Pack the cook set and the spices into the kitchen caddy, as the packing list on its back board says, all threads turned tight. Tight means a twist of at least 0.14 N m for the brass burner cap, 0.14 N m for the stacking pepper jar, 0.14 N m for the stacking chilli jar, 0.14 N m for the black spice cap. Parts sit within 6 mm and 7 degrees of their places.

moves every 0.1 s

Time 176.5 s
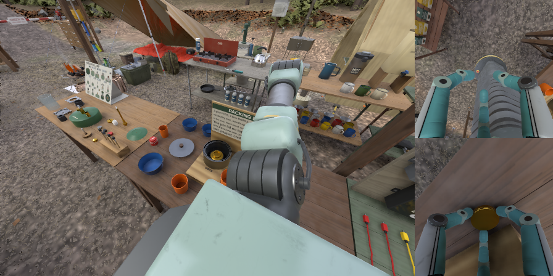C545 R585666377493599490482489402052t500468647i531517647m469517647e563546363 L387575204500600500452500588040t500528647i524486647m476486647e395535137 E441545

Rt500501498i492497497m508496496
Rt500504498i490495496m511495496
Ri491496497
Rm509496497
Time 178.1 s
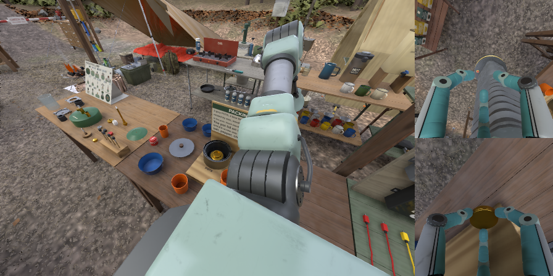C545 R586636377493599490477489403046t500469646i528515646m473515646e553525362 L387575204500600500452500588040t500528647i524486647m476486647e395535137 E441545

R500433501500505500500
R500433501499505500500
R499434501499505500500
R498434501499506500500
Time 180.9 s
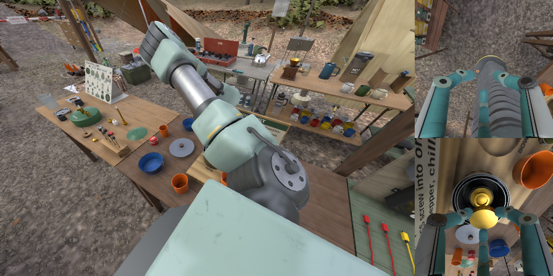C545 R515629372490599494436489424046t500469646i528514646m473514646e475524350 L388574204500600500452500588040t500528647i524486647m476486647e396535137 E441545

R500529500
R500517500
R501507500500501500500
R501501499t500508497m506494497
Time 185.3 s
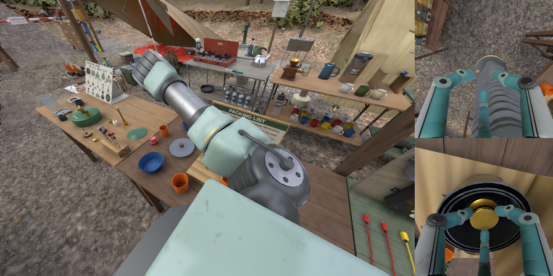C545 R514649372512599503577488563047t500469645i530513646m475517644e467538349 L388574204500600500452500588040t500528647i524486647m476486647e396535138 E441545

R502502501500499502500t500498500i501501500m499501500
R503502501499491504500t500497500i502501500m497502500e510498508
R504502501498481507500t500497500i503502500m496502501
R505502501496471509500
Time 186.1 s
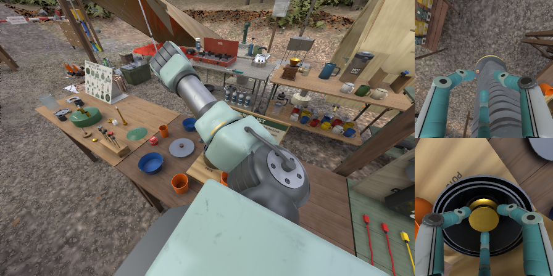C545 R515650372500600500526500597057t500464646i534516646m470520645e477535355 L388574204500600500452500588040t500528647i524486647m476486647e396535136 E441545

R501498499500430500500e505496502
R501498499500429500500
R500499499501429500500t500499500i500502500m498500501
R501499499501429500500t500498500i500503500m497500501e503497501
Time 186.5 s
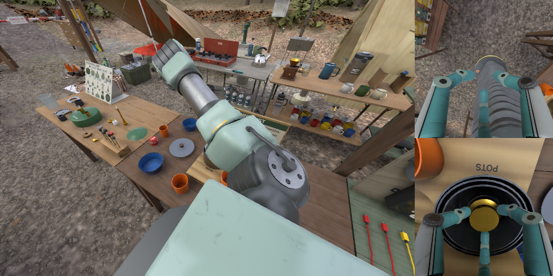C545 R515650372500600500446500584056t500464646i534516646m470520645e479534356 L388575204500600500452500588040t500528647i524486647m476486647e396535137 E441545

R501499499500429500500t500498501m497500501
R501499500500429500500t500498501m498500501e506496502
R501499500500429500500m498500501
R501499499501429500500i500501500
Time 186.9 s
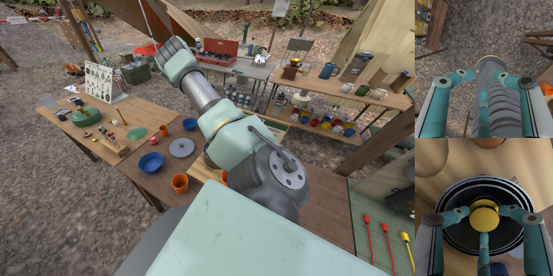C545 R515650372500600500400500506061t500462646i534518646m467520646e481532357 L388574204500600500452500588040t500528647i524486647m476486647e396535137 E441545

R501499499501429500500t500504500i496499500m503498500e503498501
R501499499500429500500t500511500i490495500m510494500
R501499499500433500500i490495500e503497501
R501499500500453500500t500502499i497499499m504498499
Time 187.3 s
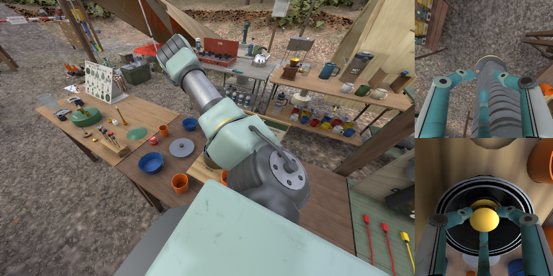C545 R515650372500600500427500432051t500468647i530517647m470517648e482531357 L388574204500600500452500588040t500528647i524486647m476486647e396535137 E441545

R501500499500475500500t500506497i490494496m511494495
R501501499t500512495i483490493m518490492
R501501499500499500500t500514495i482490493m518490492
R501502499500506500500
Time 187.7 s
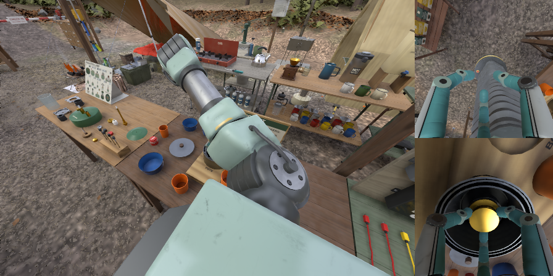C545 R515650372500600500436500423049t500468646i529516646m472516646e482531358 L388574204500600500452500588040t500528647i524486647m476486647e396535137 E441545

R501503499500516500500e500504501
R501503499500534500500
R501502499500551500500e498504500
R501502500500563500500
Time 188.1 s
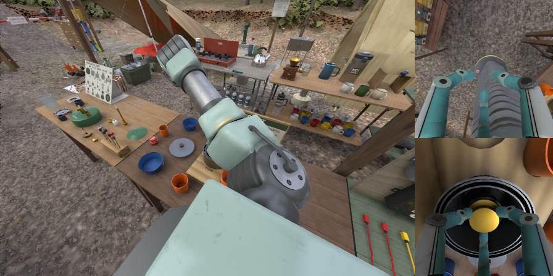C545 R515650372500600500415500447049t500468646i529516646m472516646e482532358 L388574204500600500452500588040t500528647i524486647m476486647e396535137 E441545

R500502500500568500500e498505500
R500502500500569501500
R500502500500569501500
R501502500500569501500e496505499
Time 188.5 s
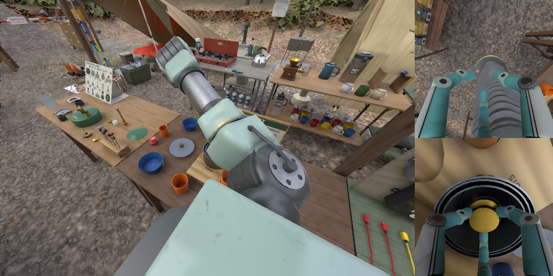C545 R515651372500600500405499532049t500468646i529515646m472516645e481533358 L388575204500600500452500588040t500528647i524486647m476486647e396535137 E441545

R501502500500569500500
R500502500499570500500e497504499
R500502500499570500500
R501502500500570501500e498504500
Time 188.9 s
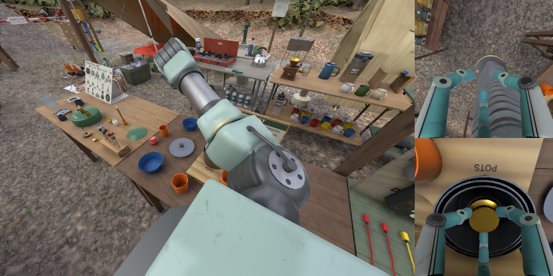C545 R515650372500600500458500591049t500468646i529515646m472516645e480533357 L388574204500600500452500588040t500528647i524486647m476486647e396535137 E441545

R501502500500569500500t500513496i482492494m517492494
R501502500500569500500e498504500
R501502500500569500500
R501502500500569500500e496504499
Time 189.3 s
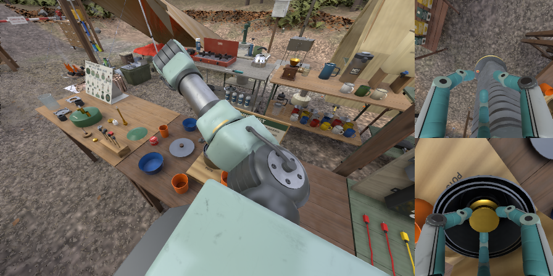C545 R515651372500600500536500593049t500468646i529516646m472516645e479534357 L388575204500600500452500588040t500528647i524486647m476486647e396535137 E441545

R501502500500566500500
R501502501500547500500
R501502501500526500500
Ri481493493m517491494
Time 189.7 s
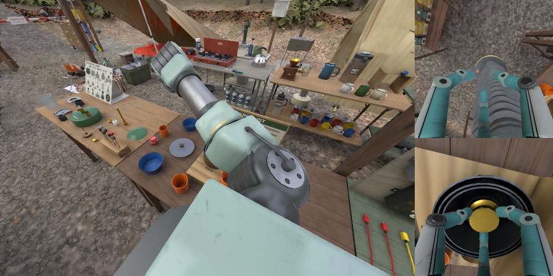C545 R515651372500600500577500564049t500468646i529516646m472516645e478535356 L388575204500600500452500588040t500528647i524486647m476486647e396535137 E441545

hold
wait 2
R502500500t500506498i491496497m509496497
R502499500t500501500i500500501m501500500
R502498500t500499500i501501500m499501500
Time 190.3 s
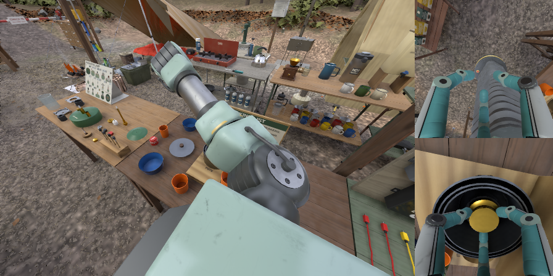C545 R515651372500600500578500563051t500467646i530517646m470516646e478535356 L388575204500600500452500588040t500528647i524486647m476486647e396535137 E441545

Rt500497500i502501500m498501500
Rt500497500i503501500m498502500
R501498499500499501500i502501500m498501500
R500498499500493501500t500498500e501497500
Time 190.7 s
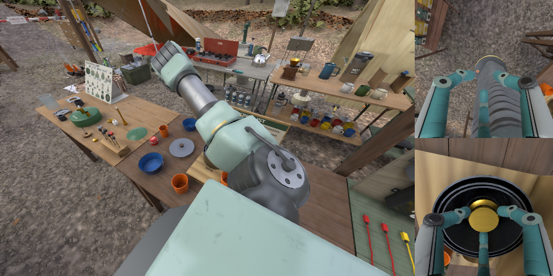C545 R515650372500600500577500563057t500464646i532518646m468518646e478535356 L388574204500600500452500588040t500528647i524486647m476486647e396535137 E441545

R500498499500484500500t500498500i501501500m499501500
R500499499500466500500t500498500e501498500
R501499499500449500500m499501501
R501499500501437500500i501501501e505497502
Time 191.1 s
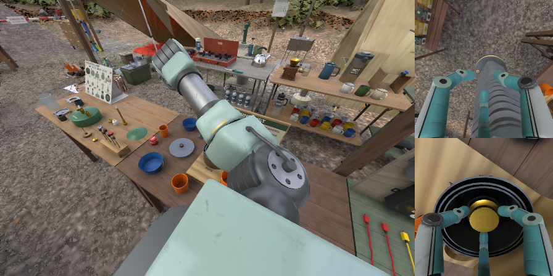C545 R515650372500600500544500590060t500462646i533519646m467519646e479534356 L388574204500600500452500588040t500528647i524486647m476486647e396535137 E441545

R501499500501433500500
R501499499500432500500e503497501
R501500499500431500500t500499501
R501499499500431500500e503498501
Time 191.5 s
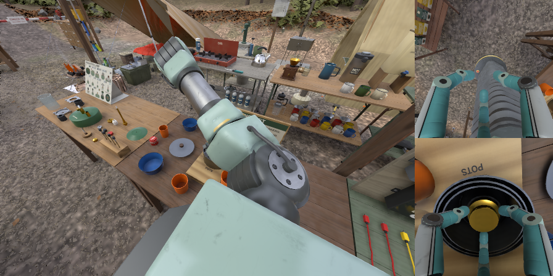C545 R515650372500600500466500594061t500461647i534519647m466519647e480533357 L388574204500600500452500588040t500528647i524486647m476486647e396535137 E441545

R501499500500431500500
R501499499500431500500e503497501
R501499499501431500500
R501499499501431500500e503497501
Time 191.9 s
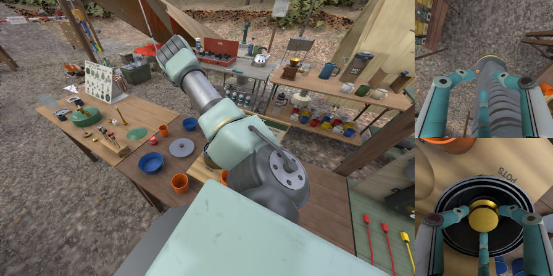C545 R515650372500600500408500540062t500461647i534519647m467519647e481532357 L388574204500600500452500588040t500528647i524486647m476486647e396535137 E441545

R501499500500431500500
R501499500500431500500e503497501
R500499500500431500500t500505500i496498500m504498500
R500499499500431500500t500512500i489494500m510494500e503498501
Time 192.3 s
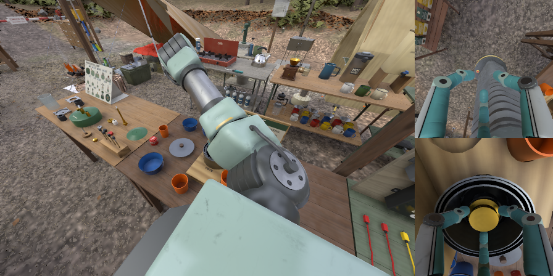C545 R515650372500600500405500470060t500462647i533519647m467519647e483531358 L388574204500600500452500588040t500528647i524486647m476486647e396535137 E441545

R501499499500434500500t500505499i494497499m506497499
R501499499500453500500t500509497i488493496m512493496
Rt500514494i482489492m519489492
R501500499t500515495i482489492m519489492
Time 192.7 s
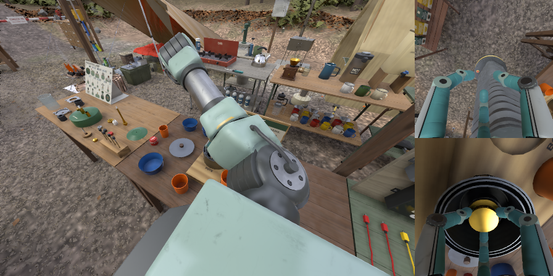C545 R515650372500600500438500421049t500467646i528516646m471517647e483531358 L388575204500600500452500588040t500528647i524486647m476486647e396535137 E441545

R501501499m519489492
R501502499501507500500e493507498
R501503499500516500500e487512496
R501503499500534500500i482491493
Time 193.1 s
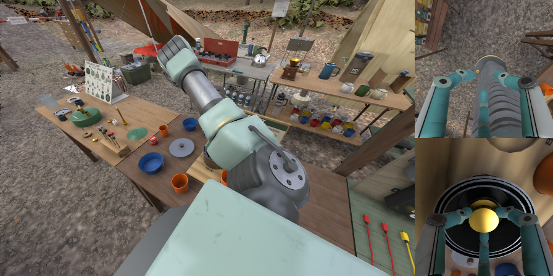C545 R515651372500600500431500427049t500467646i528515646m472517646e482532358 L388575204500600500452500588040t500528647i524486647m476486647e396535137 E441545

R501502499500551500500
R501502499500564501500e493507498
R501502499500569501500m517488492
R501502499499570501500e498504500
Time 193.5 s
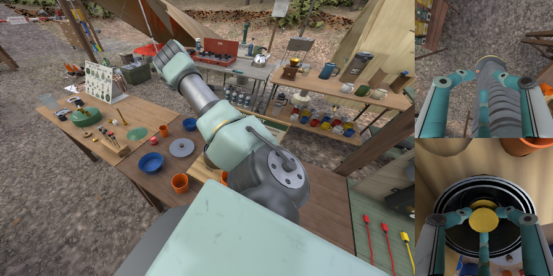C545 R515651372500600501400500490049t500467646i528516646m472516646e479534357 L388574204500600500452500588040t500528647i524486647m476486647e396535137 E441545

R501502499499570500500e499504500
R501502500499570500500
R501502500500570500500e497505499
R501502499500570501500
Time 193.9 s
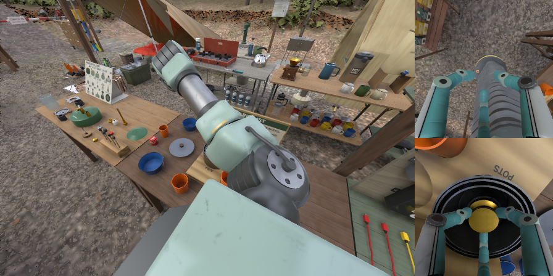C545 R515651372500600500425500566049t500467646i528516646m471516646e478534357 L388574204500600500452500588040t500528647i524486647m476486647e396535137 E441545

R501502499500570501500
R502502499499570501500e497505500
R502502499499570500500e498505500
R502502499499570500500
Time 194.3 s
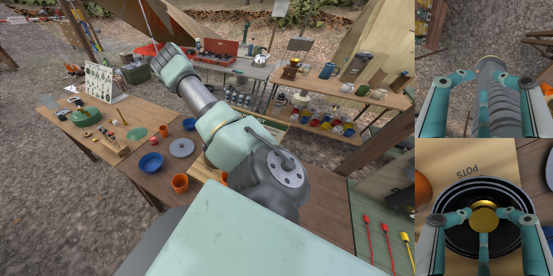C545 R515651372499600500496500600049t500468646i528516646m471516646e478535356 L388574204500600500452500588040t500528647i524486647m476486647e396535137 E441545

R501502499500570500500e497505499
R501502499500570500500
R501502499500566500500
R502502499500548500500
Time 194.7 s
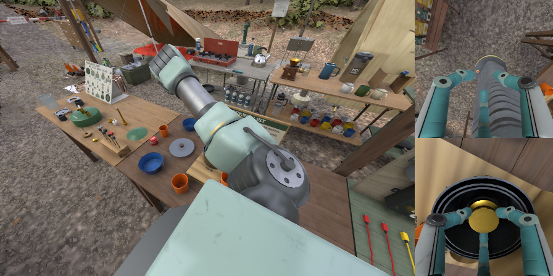C545 R515651372500600500562500579049t500467646i528516646m471516645e476536356 L388574204500600500452500588040t500528647i524486647m476486647e396535137 E441545

hold
hold
hold
hold
R501500499t500511497i487492496m513490496
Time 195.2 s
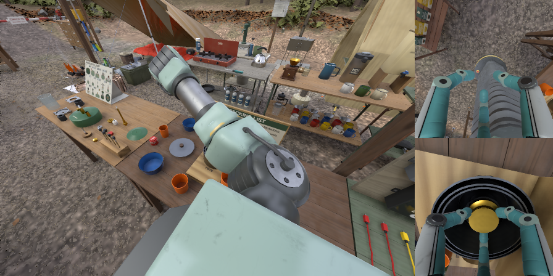C545 R515651372500600501577500563049t500467646i528516646m472516645e476537356 L388574204500600500452500588040t500528647i524486647m476486647e396535137 E441545

R501499499t500504499i495497499m505497499e503498501
R501498499t500499500i501500500m499500500e501497500
Rt500498500i502501500m498501500
Rt500497500i502502500m498501500
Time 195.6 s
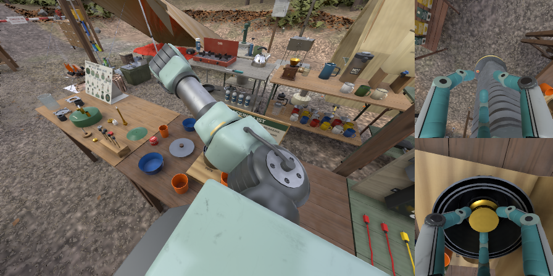C545 R515651372500600500578500563054t500465646i530517646m469518646e476536355 L388574204500600500452500588040t500528647i524486647m476486647e396535137 E441545

R500498499t500497500i502502500m498501500
R500498499500494500500
R500498500500484500500t500498500i502501500
R501499500500465500500i502501500m499501500e500499500
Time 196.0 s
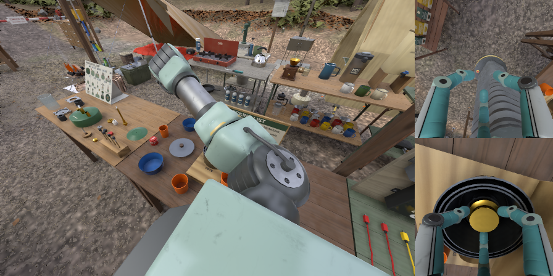C545 R515651372500600500570500571058t500462646i532519646m468518646e476536355 L388575204500600500452500588040t500528647i524486647m476486647e396535137 E441545

R501499500500448500500t500499500m499501500
R501499499500436500500e503497501
R501499499500431500500i501500500
R501499500500430500500e505496502
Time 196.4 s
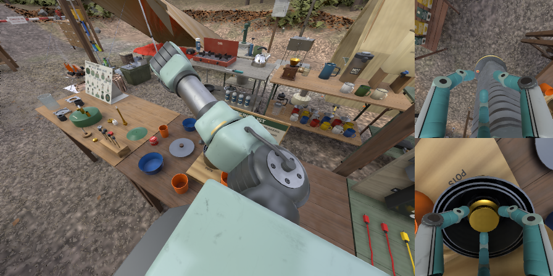C545 R515650372500600500504500600060t500462646i533519646m467519646e477535356 L388574204500600500452500588040t500528647i524486647m476486647e396535137 E441545

R501499500500430500500i502500500
R501499500500430500500m499500500e505497502
R501499499500429500500
R500499499500429500500
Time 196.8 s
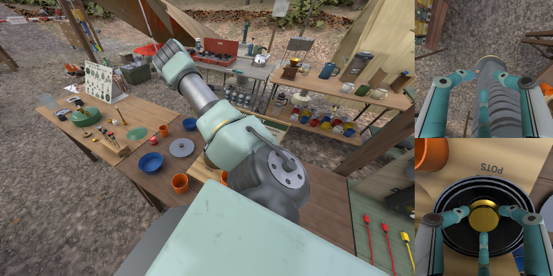C545 R515650372500600500429500570061t500462646i534519646m467519646e479534356 L388574204500600500452500588040t500528647i524486647m476486647e396535137 E441545

R500499499500429500500e503498501
R500499499500430500500
R501499499500430500500i500501500m500501501
R501499499501429500500e503498501
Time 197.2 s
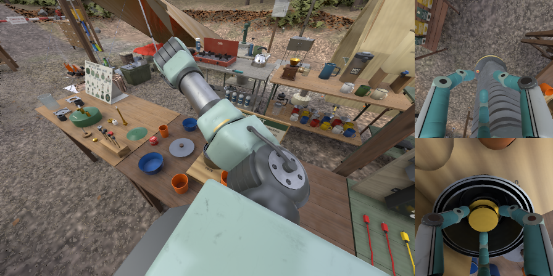C545 R515650372500600500400500495061t500462646i534520646m467519646e480533357 L388574204500600500452500588040t500528647i524486647m476486647e396535137 E441545

R501500499501429500500t500504500i497498500m503499500
R501499500500429500500t500511500i490494500m510494500e505498502
R501499500500433500500
R501499500500453500500t500505498i493496497m508495497
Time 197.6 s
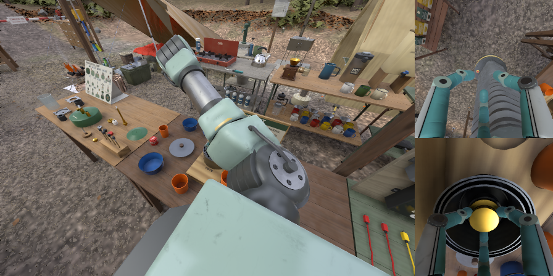C545 R515650372500600500435500424051t500467647i529517647m471517648e481532357 L388574204500600500452500588040t500528647i524486647m476486647e396535137 E441545

R501499499500475500500t500515493i480488490m522487489
R501500499t500526488i468481481m534481480
R501501499500499500500t500527487i466482480m535481479
R501502499500507500500i466483481m534481480
